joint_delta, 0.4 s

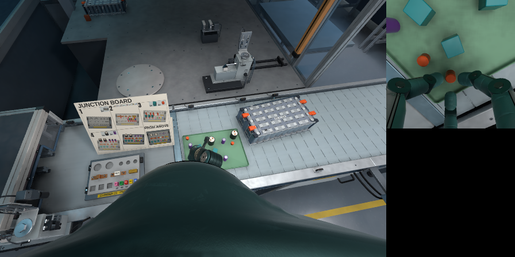R joints 23 -13 114 32 -77 126, 342 -50 44, 0 0 -100, -86 -50 0, 25, tips 0 -21 152, 18 10 152, -18 10 152. Torso joints 816. Base. Camera 96 -5 843, 50 -4 -87, -8 -100 0

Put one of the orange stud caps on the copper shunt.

R501497454508543470501t500500500i501500500m500501500 B500500500
